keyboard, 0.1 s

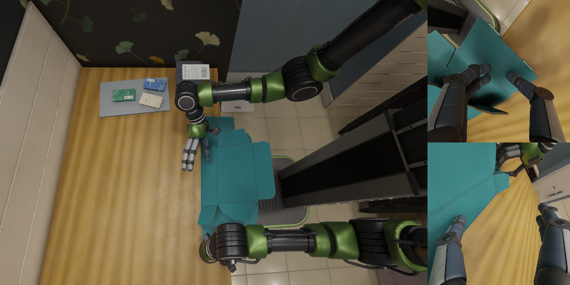R -3 728 184, 3 47 -88, -49 -76 -42, 125, tips 0 -68 148, 12 74 147, -12 74 147. L 69 790 -65, 19 97 15, -76 24 -60, 25, tips 0 21 145, 12 -21 147, -12 -21 147. Base. Camera 1675, 6 94 33, 100 -7 0

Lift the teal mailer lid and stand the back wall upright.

R> r1 L> z28
